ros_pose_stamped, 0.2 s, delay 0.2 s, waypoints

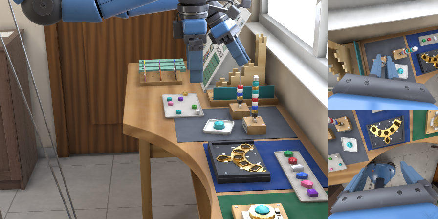R 567 -2 227, 1 1 -100, 28 -96 0, 94. L 639 316 172, 53 -5 -84, -9 -100 0, 15. Base. Camera 804 -1115 553, -25 90 -35, 97 26 -3
right_pose: {position: {x: 0.5672, y: -0.0019, z: 0.2271}, orientation: {x: -0.990, y: -0.141, z: -0.008, w: 0.003}}
right_gripper: {position: 0.0940}
left_pose: {position: {x: 0.6393, y: 0.3164, z: 0.1720}, orientation: {x: 0.960, y: -0.042, z: 0.278, w: 0.012}}
left_gripper: {position: 0.0154}
base: {forward: 0.0000, left: 0.0000, turn_left: 0.000}

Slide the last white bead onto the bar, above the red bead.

right_pose: {position: {x: 0.5664, y: -0.0018, z: 0.2275}, orientation: {x: -0.990, y: -0.141, z: -0.008, w: 0.003}}
left_pose: {position: {x: 0.6385, y: 0.3165, z: 0.1405}, orientation: {x: 0.959, y: -0.042, z: 0.280, w: 0.013}}
left_gripper: {position: 0.0002}
base: {forward: -0.0005, left: 0.0000, turn_left: 0.000}
